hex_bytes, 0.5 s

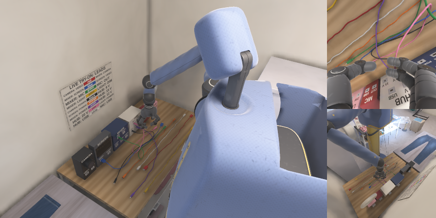R -58 1126 1249, -2 100 6, -94 0 -35, 23, tips 0 -24 159, 15 22 160, -15 22 160. Base. Camera 1234, 3 61 79, 100 -4 0

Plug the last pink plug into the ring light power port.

70E6368E5833834C55D87800800800800800800800800800800800800
